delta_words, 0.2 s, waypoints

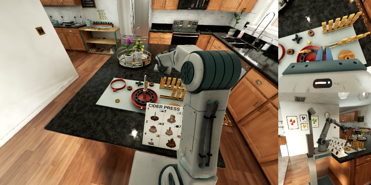R 183 440 642, 21 85 48, 92 0 -40, 8. Base. Head 11 44. Camera 714, 0 70 72, 100 0 0

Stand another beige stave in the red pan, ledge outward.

R left 18 up 1 away 4 ccw 17 close 8 B500500500
